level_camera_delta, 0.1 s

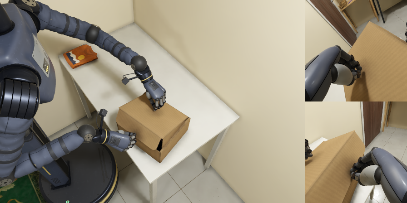R -93 983 525, 38 72 58, 83 0 -55, 0, tips 15 43 124, 21 53 126, 4 50 125, -13 51 122, -27 53 109. L 8 958 660, 4 99 -17, -72 14 68, 0, tips 15 -45 122, 22 -55 126, 4 -50 125, -12 -51 121, -28 -53 110. Base. Camera 1933, 0 81 59, 100 0 0

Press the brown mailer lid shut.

R500501500500500500500t501503499i500497498m500499500r500501500l500500500 L510507512t500499500i499502499m500501499r500500500l500500500 B500500500
